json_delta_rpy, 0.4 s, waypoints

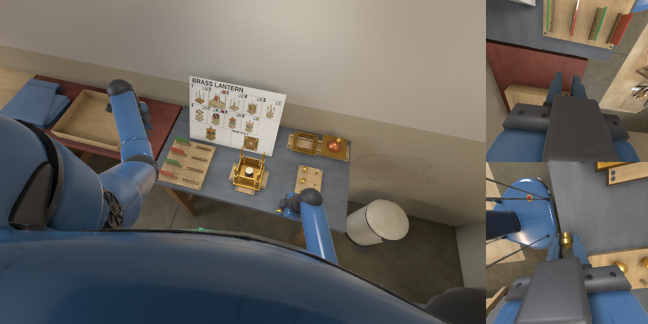R 352 -81 34, 1 27 -96, 100 1 1, 24. L 500 543 176, 0 0 -100, -100 0 0, 22. Base. Camera 91 16 940, 43 12 -89, 26 -97 0

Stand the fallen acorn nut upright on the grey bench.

{"right": {"position": {"x": 6.0, "y": 0.7, "z": 1.5}, "rotation": {"roll": -15.3, "pitch": 0.1, "yaw": 8.7}, "grip": 0.01}, "left": {"position": {"x": -0.2, "y": 0.1, "z": 0.0}}, "base": {"forward": -0.2, "left": 0.0, "turn_left": 0.0}}
